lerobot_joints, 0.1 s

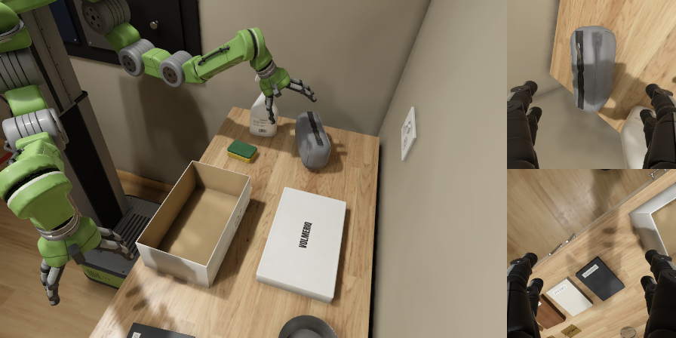R joints 40 34 75 8 108 162 12, 490 -535 202, 0 0 -100, 56 83 0, 126, tips 18 -74 147, 18 74 147, -18 74 147, -18 -74 147. L joints -11 39 41 47 22 -119 67, 747 147 210, 51 22 -83, -77 -31 -56, 126, tips 18 74 147, 18 -74 147, -18 -74 147, -18 74 147. Torso joints 718. Camera 874 -744 818, -19 68 -71, 95 30 3
{"right_j1.pos": 39.6, "right_j2.pos": 34.3, "right_j3.pos": 75.4, "right_j4.pos": 8.0, "right_j5.pos": 107.6, "right_j6.pos": 162.1, "right_j7.pos": 11.7, "right_grip.pos": 100, "right_thumb_x.pos": 18.4, "right_thumb_y.pos": -73.8, "right_thumb_z.pos": 146.7, "right_index_x.pos": 18.4, "right_index_y.pos": 73.7, "right_index_z.pos": 146.7, "right_middle_x.pos": -18.4, "right_middle_y.pos": 73.7, "right_middle_z.pos": 146.7, "right_ring_x.pos": -18.4, "right_ring_y.pos": -73.7, "right_ring_z.pos": 146.7, "left_j1.pos": -10.9, "left_j2.pos": 38.6, "left_j3.pos": 41.1, "left_j4.pos": 46.5, "left_j5.pos": 22.2, "left_j6.pos": -119.0, "left_j7.pos": 66.6, "left_grip.pos": 100, "left_thumb_x.pos": 18.4, "left_thumb_y.pos": 74.0, "left_thumb_z.pos": 146.6, "left_index_x.pos": 18.4, "left_index_y.pos": -74.1, "left_index_z.pos": 146.5, "left_middle_x.pos": -18.4, "left_middle_y.pos": -74.1, "left_middle_z.pos": 146.5, "left_ring_x.pos": -18.4, "left_ring_y.pos": 74.0, "left_ring_z.pos": 146.6, "t1.pos": 718.4}

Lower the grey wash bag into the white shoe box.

{"right_j1.pos": 39.6, "right_j2.pos": 35.3, "right_j3.pos": 75.7, "right_j4.pos": 6.7, "right_j5.pos": 107.4, "right_j6.pos": 162.3, "right_j7.pos": 11.5, "right_grip.pos": 100, "right_thumb_x.pos": 18.4, "right_thumb_y.pos": -73.8, "right_thumb_z.pos": 146.7, "right_index_x.pos": 18.4, "right_index_y.pos": 73.6, "right_index_z.pos": 146.7, "right_middle_x.pos": -18.4, "right_middle_y.pos": 73.6, "right_middle_z.pos": 146.7, "right_ring_x.pos": -18.4, "right_ring_y.pos": -73.6, "right_ring_z.pos": 146.7, "left_j1.pos": -10.9, "left_j2.pos": 39.5, "left_j3.pos": 40.6, "left_j4.pos": 46.9, "left_j5.pos": 22.7, "left_j6.pos": -120.0, "left_j7.pos": 66.9, "left_grip.pos": 100, "left_thumb_x.pos": 18.4, "left_thumb_y.pos": 74.0, "left_thumb_z.pos": 146.6, "left_index_x.pos": 18.4, "left_index_y.pos": -74.1, "left_index_z.pos": 146.5, "left_middle_x.pos": -18.4, "left_middle_y.pos": -74.1, "left_middle_z.pos": 146.5, "left_ring_x.pos": -18.4, "left_ring_y.pos": 74.1, "left_ring_z.pos": 146.5, "t1.pos": 705.4}
